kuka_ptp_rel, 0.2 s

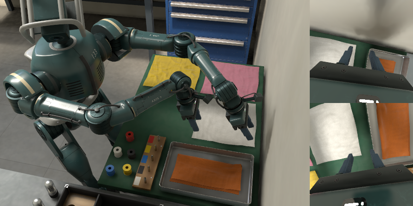R joints 89 -15 -82 55 71 -83 44, 522 173 114, 28 13 -95, 45 -90 0, 50. L joints 94 25 -95 55 -111 73 -120, 702 255 118, 45 21 -87, 44 -90 0, 51. Torso joints 331. Base. Camera 991 -551 1076, -49 52 -70, 76 64 -6

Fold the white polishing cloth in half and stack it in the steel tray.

R: PTP_REL {A1 -0.03, A2 -0.01, A3 0.00, A4 -0.10, A5 0.02, A6 0.04, A7 -0.09}
L: PTP_REL {A1 -0.04, A2 -0.12, A3 0.00, A4 -0.21, A5 0.02, A6 -0.03, A7 -0.09}
SET_base({forward -7.0, left 14.1, turn_left 0.00})
